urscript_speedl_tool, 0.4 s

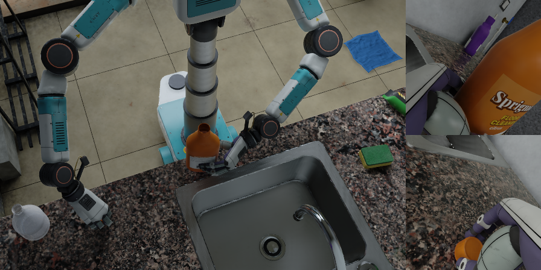R -278 1315 432, 0 100 0, 80 0 -60, 29, tips 17 24 122, 23 67 123, 5 70 123, -13 59 119, -28 63 108. L 33 1238 596, -96 26 6, 6 0 100, 54, tips 15 -8 124, 19 -76 123, 3 -76 124, -13 -75 120, -29 -72 108. Camera 2249, 2 88 48, 100 -2 0

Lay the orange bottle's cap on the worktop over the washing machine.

speedl(in_tool([0.000, 0.000, 0.000, 0.00, 0.00, 0.00]), a=5) # right
rq_move(216) # right
set_thumb([0.000, 0.000, 0.000]) # right
set_index([0.000, 0.000, 0.000]) # right
set_middle([0.000, 0.000, 0.000]) # right
set_ring([0.000, 0.000, 0.000]) # right
set_little([0.000, 0.000, 0.000]) # right
speedl(in_tool([0.000, 0.000, 0.000, 0.00, 0.00, 0.00]), a=5) # left
rq_move(149) # left
set_thumb([-0.004, 0.000, -0.002]) # left
set_index([0.000, 0.000, 0.000]) # left
set_middle([0.000, 0.000, 0.000]) # left
set_ring([0.000, 0.002, 0.001]) # left
set_little([0.000, 0.000, 0.000]) # left
